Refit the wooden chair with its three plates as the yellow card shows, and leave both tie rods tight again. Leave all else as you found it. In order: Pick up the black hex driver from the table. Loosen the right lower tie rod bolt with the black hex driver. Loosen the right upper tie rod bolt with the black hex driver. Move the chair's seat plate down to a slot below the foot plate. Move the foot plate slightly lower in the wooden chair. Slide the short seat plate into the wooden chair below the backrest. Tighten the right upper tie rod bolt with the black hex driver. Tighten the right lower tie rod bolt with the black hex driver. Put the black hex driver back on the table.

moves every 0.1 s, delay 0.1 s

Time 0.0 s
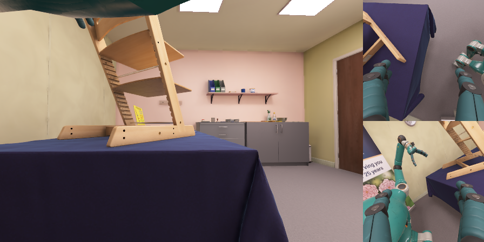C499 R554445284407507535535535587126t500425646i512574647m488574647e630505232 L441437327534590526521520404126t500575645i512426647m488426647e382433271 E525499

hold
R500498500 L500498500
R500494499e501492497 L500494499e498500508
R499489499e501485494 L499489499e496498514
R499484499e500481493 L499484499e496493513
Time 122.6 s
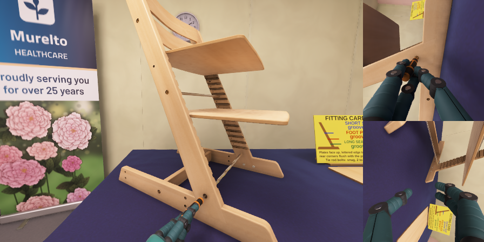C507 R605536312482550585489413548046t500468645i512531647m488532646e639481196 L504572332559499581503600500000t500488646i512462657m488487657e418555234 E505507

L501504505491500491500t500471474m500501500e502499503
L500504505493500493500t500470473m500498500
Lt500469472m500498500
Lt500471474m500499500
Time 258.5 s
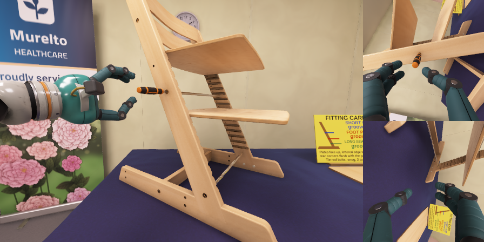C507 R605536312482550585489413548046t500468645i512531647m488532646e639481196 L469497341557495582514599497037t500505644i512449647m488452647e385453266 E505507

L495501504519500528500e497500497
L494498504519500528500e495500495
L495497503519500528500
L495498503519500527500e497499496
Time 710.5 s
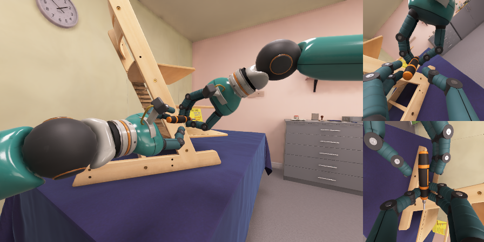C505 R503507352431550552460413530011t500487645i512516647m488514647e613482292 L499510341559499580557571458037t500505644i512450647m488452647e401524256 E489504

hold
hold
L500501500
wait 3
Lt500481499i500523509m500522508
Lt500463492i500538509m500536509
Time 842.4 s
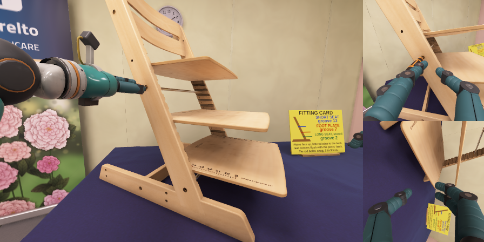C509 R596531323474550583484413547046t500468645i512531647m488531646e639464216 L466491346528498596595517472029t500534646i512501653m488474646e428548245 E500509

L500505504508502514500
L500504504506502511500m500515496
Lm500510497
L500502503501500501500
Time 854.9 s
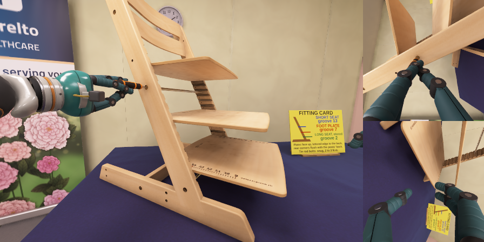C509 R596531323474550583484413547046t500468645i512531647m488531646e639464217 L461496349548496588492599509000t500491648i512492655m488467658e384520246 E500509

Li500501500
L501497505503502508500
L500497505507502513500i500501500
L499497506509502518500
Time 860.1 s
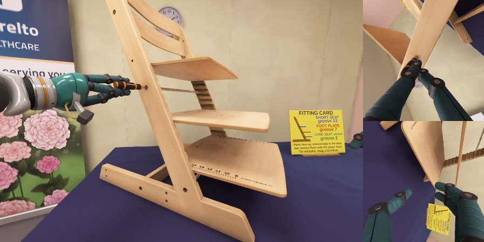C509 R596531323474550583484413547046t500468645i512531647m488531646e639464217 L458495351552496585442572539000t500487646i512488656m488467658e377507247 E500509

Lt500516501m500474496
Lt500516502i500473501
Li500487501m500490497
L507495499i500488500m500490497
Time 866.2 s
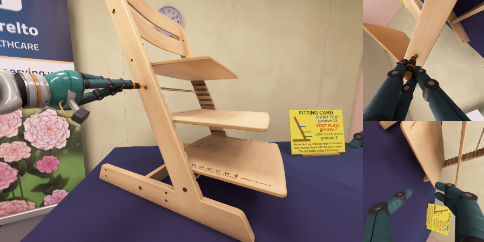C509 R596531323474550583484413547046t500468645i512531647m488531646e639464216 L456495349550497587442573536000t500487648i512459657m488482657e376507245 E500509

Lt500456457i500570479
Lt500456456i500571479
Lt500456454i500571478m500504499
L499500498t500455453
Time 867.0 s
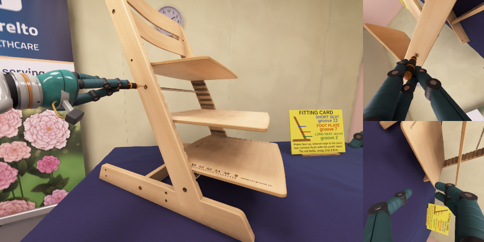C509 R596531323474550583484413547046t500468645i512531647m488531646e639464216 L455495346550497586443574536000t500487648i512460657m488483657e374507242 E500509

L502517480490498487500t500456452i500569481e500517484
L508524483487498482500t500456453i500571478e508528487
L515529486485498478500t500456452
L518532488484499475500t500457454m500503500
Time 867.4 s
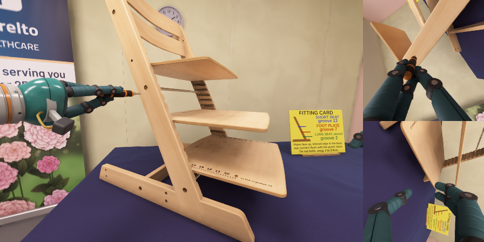C509 R596531323474550583484413547046t500468645i512531647m488531646e639464216 L455502338548500588457587524000t500488648i512460657m488483657e374515235 E500509

L518531490484499474500t500457453i500569480
L517531490484499474500t500458455i500571478
L517531490485500475500t500458453m500502500
L517530490485500475500t500459457i500569480m500503500
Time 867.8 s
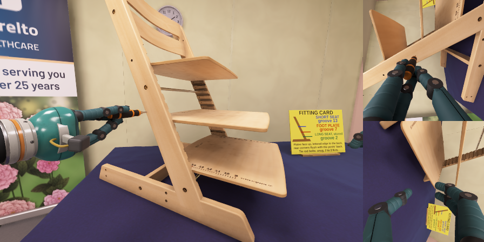C509 R596531323474550583484413547046t500468645i512531647m488531646e639464216 L463516333547503588494600500000t500488647i512460657m488483657e385533229 E500509

L517530490485500474500t500460459i500571478m500504499
L517529490485500474500t500459457
L517528490485500474500t500459458i500568480m500505499
L517527490485500474500t500460459i500570478m500507499
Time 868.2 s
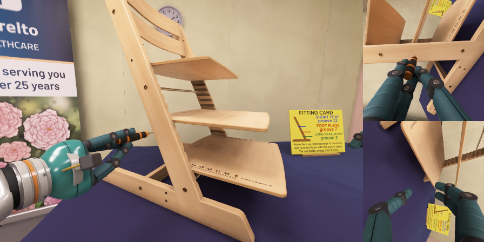C509 R596531323474550583484413547046t500468645i512531647m488531646e639464216 L470529329549504587532592477000t500488647i512461657m488483657e398547221 E500509

L516527490485500474500m500504500
L516526490485500474500t500463464i500568480m500502500
L516525490486500474500i500570478m500501500
L515525491485499474500t500463465i500568480m500502500
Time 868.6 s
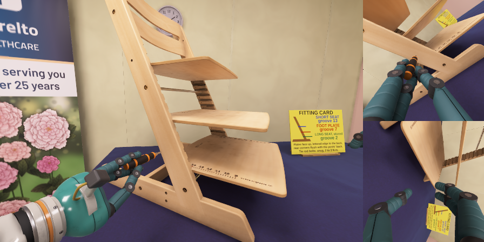C509 R596531323474550583484413547046t500468645i512531647m488531646e639464216 L477541325551504586564565459000t500489647i512461657m488484657e410555212 E500509

L514525492485499474500t500464466i500570478
L514524492485500475500t500464467i500568480m500503499
L513523492485500475500t500465468i500569478m500503499
L512523493485500474500t500465468m500503499
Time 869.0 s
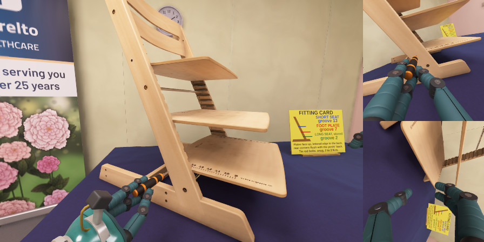C509 R596531323474550583484413547046t500468645i512531647m488531646e639464216 L484552322552503586583525449000t500490648i512462658m488485657e419558205 E500509

L512523493486500475500t500466469m500504499
L511520496487500478500i500567480m500505499
L511516500489500481500i500568478m500505499
L511511505493500486500t500466470i500566480m500505499
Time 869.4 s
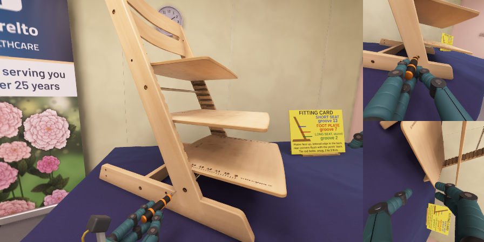C509 R596531323474550583484413547046t500468645i512531647m488531646e639464216 L489561319553502585584482448000t500490648i512463658m488487656e423559203 E500509

L509507508496500493500i500568478m500506499
L507503508498500497500i500566480
L504501507i500567478m500507499
L502500505i500565480m500505499
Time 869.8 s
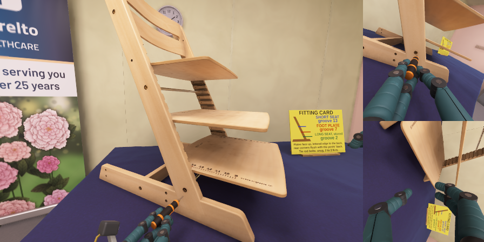C509 R596531323474550583484413547046t500468645i512531647m488531646e639464216 L493565322553501585580466450000t500491648i512464658m488488656e425559207 E500509

L501500502i500567478m500505499
Li500565480m500508498
Li500567478m500507498
Li500565480m500499500
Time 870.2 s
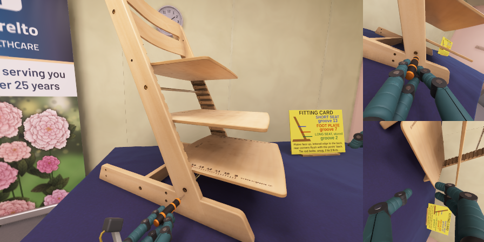C509 R596531323474550583484413547046t500468645i512531647m488531646e639464216 L494565323553501585580466450000t500492648i512465658m488488656e426559208 E500509

L500499501
L501498502499499500500i500566478m500496501
L502498504499497500500m500498500
L502498506500497500500m500496501
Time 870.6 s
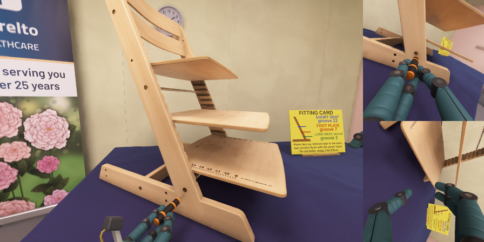C509 R596531323474550583484413547046t500468645i512531647m488531646e639464216 L494564324553501585580466451000t500492648i512465658m488488656e427560208 E500509

L502498507500497501500m500497500
L503499506m500498500
L502500504499499500500t500465470
L501500503m500499500
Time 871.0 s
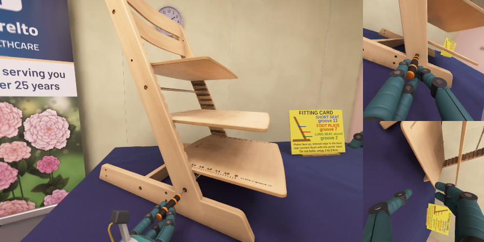C509 R596531323474550583484413547046t500468645i512531647m488531646e639464216 L495564326549502587582466454000t500492648i512465658m488487657e434560207 E500509

Lm500499500
Lm500498500
Lm500499500
hold
Lm500500501
Lm500499500
L501500501t500465471m500497500
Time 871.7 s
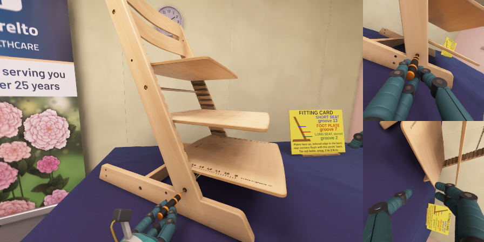C509 R596531323474550583484413547046t500468645i512531647m488531646e639464216 L495564327549502587582465455000t500492648i512465658m488487657e435561208 E500509

L501500502m500495501
Lm500496500
hold
Lm500498500
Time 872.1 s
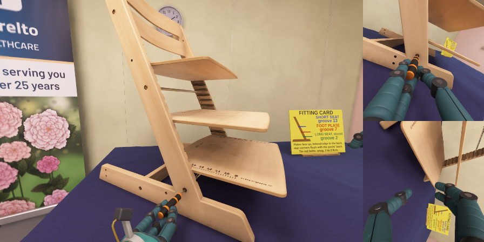C509 R596531323474550583484413547046t500468645i512531647m488531646e639464216 L495564328549502587582465455000t500492648i512465658m488487656e435560208 E500509

hold
hold
L501501501
Lt500466471m500498500
L501500501
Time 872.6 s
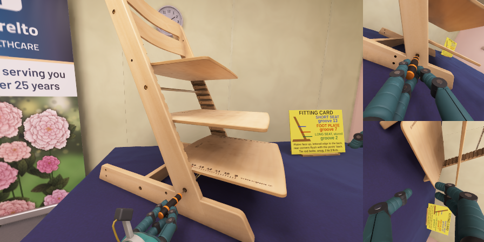C509 R596531323474550583484413547046t500468645i512531647m488531646e639464216 L495564328549502587582465455000t500492648i512465658m488489656e435560209 E500509

Lm500499500
Lt500466472
hold
Lm500499500
hold
Lm500500501
hold
L501500501
Lt500466472m500502499
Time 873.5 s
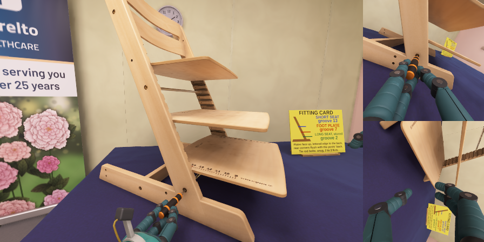C509 R596531323474550583484413547046t500468645i512531647m488531646e639464216 L496564328549502587582465455000t500492648i512465658m488488656e435560209 E500509

hold
hold
L500499501t500467473m500502499
L500498502
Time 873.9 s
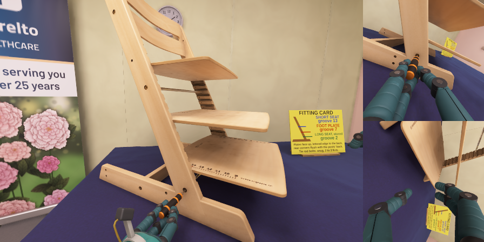C509 R596531323474550583484413547046t500468645i512531647m488531646e639464216 L496564328549502587582465455000t500492648i512465658m488489656e435561209 E500509

hold
Lm500502499
Lm500503499
hold
Lm500503499
hold
Lt500464476
Lm500504499
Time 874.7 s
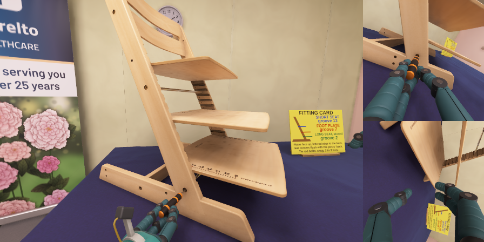C509 R596531323474550583484413547046t500468645i512531647m488531646e639464216 L495564328549503587582465455000t500492648i512465658m488491655e436561209 E500509

Lt500464476
L500499502t500463474
Lt500464475m500504500
L500499503
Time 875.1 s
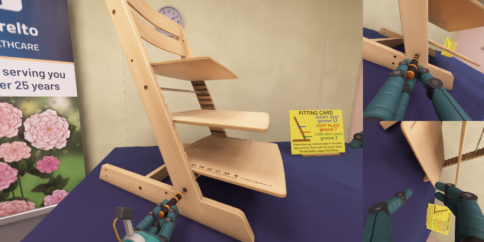C509 R596531323474550583484413547046t500468645i512531647m488531646e639464216 L496564328549503587582465455000t500492650i512464658m488490655e435561209 E500509

hold
Lt500465476m500503499
Lt500464474m500504499
Lt500464475
Lt500463473m500504499
Lt500463474m500505499
Lt500462473
Lt500463473
L500499502t500462472m500504499
L501499501t500462473
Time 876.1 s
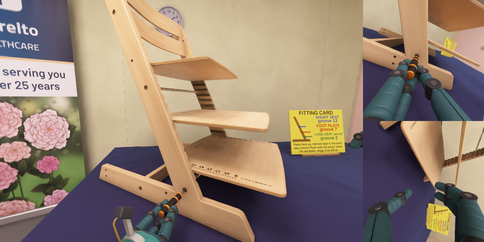C509 R596531323474550583484413547046t500468645i512531647m488531646e639464216 L496564328549503587582465455000t500492650i512464658m488488656e435560209 E500509

Lt500461471
Lt500462472m500506498
Lt500461471
Lm500507497
Lt500464467m500507497
Lt500464468
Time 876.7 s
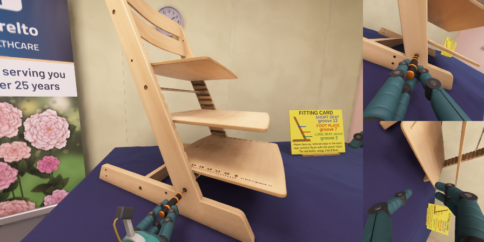C509 R596531323474550583484413547046t500468645i512531647m488531646e639464216 L496563328549503587582465455000t500491650i512464658m488490655e436561209 E500509

Lt500459469m500508497
Lt500461465m500507497
Lt500462466m500506498
L501499501t500463467m500508498
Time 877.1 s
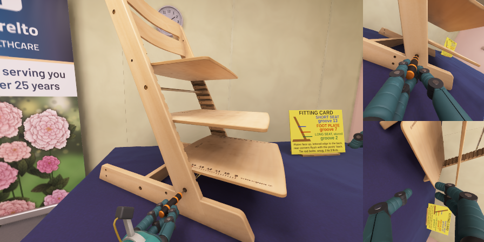C509 R596531323474550583484413547046t500468645i512531647m488531646e639464216 L496563328549503587582465455000t500491649i512464658m488491654e436561209 E500509

Lm500507498
Lt500462466m500508498
Lt500463468m500507498
Lt500466471
Lt500465470m500508498
Lt500464469
Lt500465470
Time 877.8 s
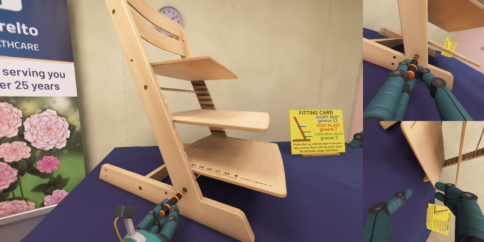C509 R596531323474550583484413547046t500468645i512531647m488531646e639464216 L496563328549503587582465455000t500492649i512464658m488491655e436561209 E500509

Lt500466471m500508499
Lt500466472
Lt500467472m500506499
L501500502t500468473m500508498
L502500503m500510497
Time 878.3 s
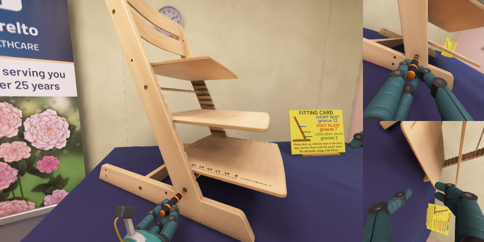C509 R596531323474550583484413547046t500468645i512531647m488531646e639464216 L496563328548503587582465455000t500493649i512466658m488491656e436561209 E500509

L502499502t500467473m500509498
hold
hold
L501498501498500495500t500469476m500511496
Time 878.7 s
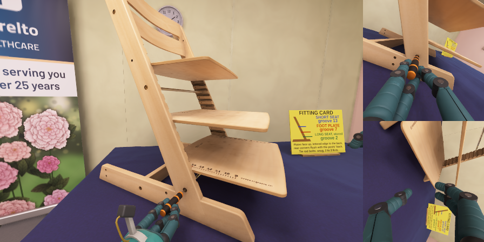C509 R596531323474550583484413547046t500468645i512531647m488531646e639464216 L496563329548503588583465456000t500494649i512466658m488492656e437561209 E500509

L501497502495500491500m500498500
L501497502494501489500t500468475m500494501
L501497502495501489500t500466474
L501498502497501493500t500466473m500494501
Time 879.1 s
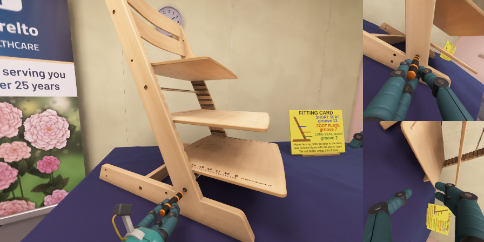C509 R596531323474550583484413547046t500468645i512531647m488531646e639464216 L496563329548503588578452459000t500494649i512467658m488491656e438561209 E500509

Lt500467474m500494501
hold
Lt500466473m500495501
Lt500469476
L501499501t500468475
L500500500t500466474
L499500500t500467474
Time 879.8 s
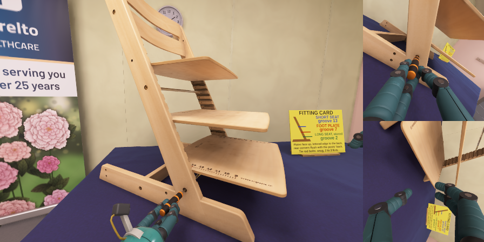C509 R596531323474550583484413547046t500468645i512531647m488531646e639464216 L496562329548502587576449460000t500494649i512467658m488490656e438561209 E500509

L499500499
L499501499502501499500t500466473m500495501
L498503499503502498500
Lt500469476m500495501
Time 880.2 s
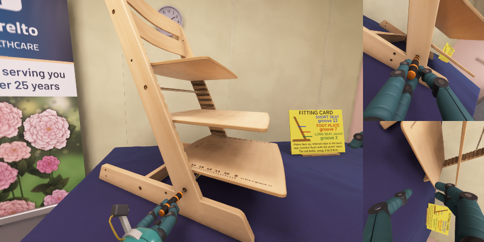C509 R596531323474550583484413547046t500468645i512531647m488531646e639464216 L495563329549501587575449459000t500494648i512467658m488490656e435560209 E500509

L500501500501501500500t500468475m500496501
L502500503502500501500t500466474
L503500505502500502500
L502499504499500499500t500467474m500499500
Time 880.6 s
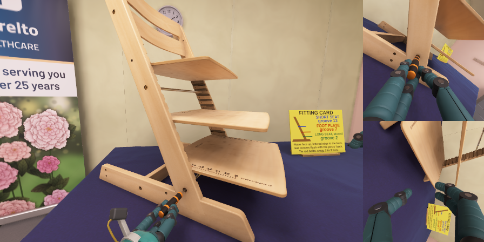C509 R596531323474550583484413547046t500468645i512531647m488531646e639464216 L495563329550499587575449456000t500494649i512467658m488489656e431560212 E500509

L501498503498500496500
L502499503t500466473
L502500502501501501500t500469476m500497500
Lm500496500
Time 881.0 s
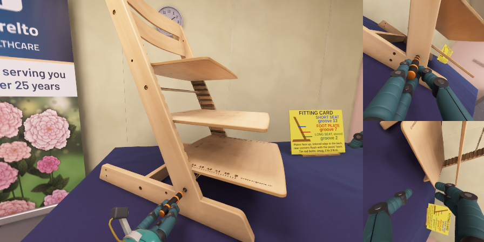C509 R596531323474550583484413547046t500468645i512531647m488531646e639464216 L495563330549499587573447457000t500494649i512467658m488490656e432560213 E500509

Lt500468475m500495500
Lt500466474m500495501
Lt500467474m500496500
L502500503501501501500m500495501
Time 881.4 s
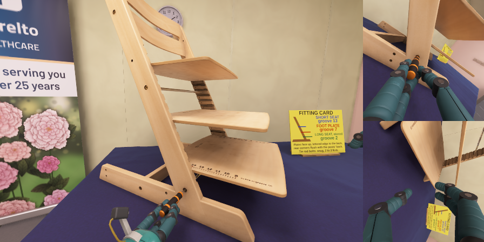C509 R596531323474550583484413547046t500468645i512531647m488531646e639464216 L495563330550499587574449457000t500494648i512467658m488491655e432560213 E500509

L502501502504501507500t500466473m500496501
L502502502507501513500t500469476m500494502
L502503502509501515500t500468475m500495501
L502503502510501516500t500467474m500496501
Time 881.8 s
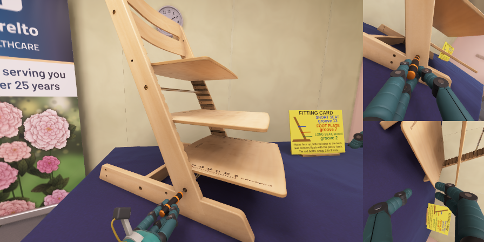C509 R596531323474550583484413547046t500468645i512531647m488531646e639464216 L495564330550499587579458455000t500494648i512467658m488491655e432560213 E500509

L502503502510501517500
L502503503509501517500
L502503503509501517500t500466473
L501503503510501516500t500469476
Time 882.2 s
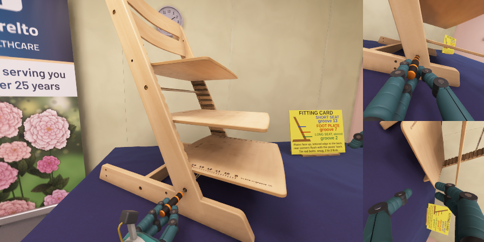C509 R596531323474550583484413547046t500468645i512531647m488531646e639464216 L496565330550499587586485451000t500494648i512467658m488490656e431560213 E500509

L501503503510501516500t500468475
L501503503509501517500t500466474m500497500
L501503503509501517500t500467474
L501503503508501516500
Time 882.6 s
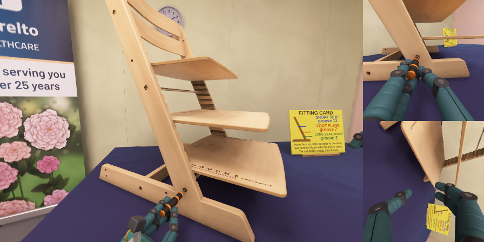C509 R596531323474550583484413547046t500468645i512531647m488531646e639464216 L496567330550499587586513451000t500494648i512467658m488490656e430559214 E500509

L501502503505501510500t500466473m500497501
Lt500469476m500498500
Lm500498501
Lt500467474m500497501
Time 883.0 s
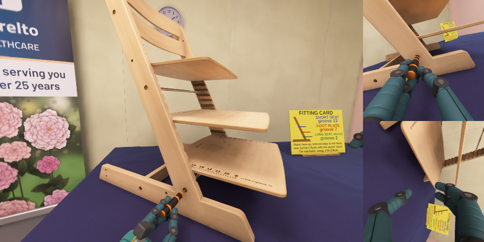C509 R596531323474550583484413547046t500468645i512531647m488531646e639464216 L495568330550499587583529452000t500494648i512467658m488490656e430559214 E500509

Lm500497501
L501500502
Lt500466473m500497501
L501500501t500469476m500498500
Lt500468475m500497500
Lt500467474m500499500
Lm500498500
hold
Lt500466473
Lt500477485i500532496m500485502
Lt500502500i500485499m500475503
Lt500526506i500490499m500486502
Lt500518501i500490498m500487501
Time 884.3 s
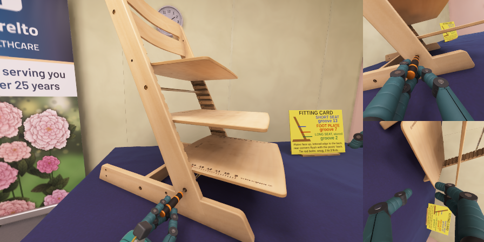C509 R596531323474550583484413547046t500468645i512531647m488531646e639464216 L495568330550499586583529452001t500493648i512463658m488488656e429559214 E500509

L499498503t500518501i500490498m500487500
Lt500509499i500490497
Lt500498497i500490497m500488501
Lt500491495i500490496m500488500
